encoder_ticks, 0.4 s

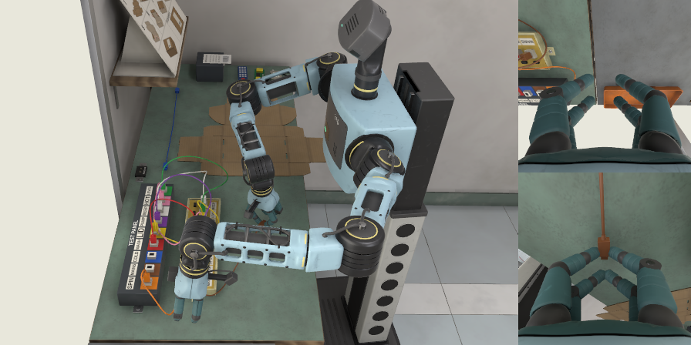R joints 74 5 -95 101 82 -96 133, 297 37 43, -14 -17 -98, 80 -59 -1, 9, tips 18 -13 130, 19 12 130, -19 6 128, -19 -5 128. L joints 109 68 -108 83 96 -82 -83, 529 438 182, 15 -2 -99, 11 99 0, 28, tips 18 22 132, 19 -22 131, -19 -22 131, -19 22 131. Torso joints 690. Base. Camera 503 1174 1173, -12 -76 -64, -99 13 4
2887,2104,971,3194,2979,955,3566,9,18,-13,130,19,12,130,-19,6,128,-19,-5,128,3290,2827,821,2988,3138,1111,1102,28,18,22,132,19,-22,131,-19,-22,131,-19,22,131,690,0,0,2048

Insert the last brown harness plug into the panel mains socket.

2878,2173,1089,3199,3078,980,3305,0,18,2,123,19,-12,118,-19,-10,118,-19,12,118,3292,2829,822,2993,3139,1108,1099,29,18,23,132,19,-23,132,-19,-22,131,-19,22,131,690,0,0,2048
